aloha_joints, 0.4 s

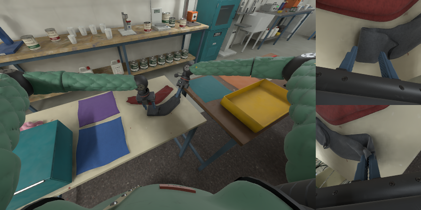R joints 89 46 -110 94 -58 71 -9, 732 -208 40, -38 37 -84, 60 -59 -54, 5. L joints 83 36 -101 116 81 -68 74, 629 4 45, -3 -21 -98, -13 -97 21, 48. Torso joints 681. Base. Head -5 48. Camera 136 -8 621, 66 -6 -75, -9 -100 0
[1.453, 0.622, -1.760, 2.028, 1.422, -1.178, 1.284, 0.44, 1.557, 0.809, -1.917, 1.645, -1.014, 1.248, -0.157, 0.05, 0.681, 0.000, 0.000, 0.000, -0.086, 0.838]

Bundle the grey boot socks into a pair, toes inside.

[1.439, 0.624, -1.779, 2.020, 1.405, -1.150, 1.277, 0.44, 1.558, 0.810, -1.917, 1.645, -1.012, 1.249, -0.157, 0.00, 0.680, 0.000, 0.000, 0.000, -0.086, 0.838]
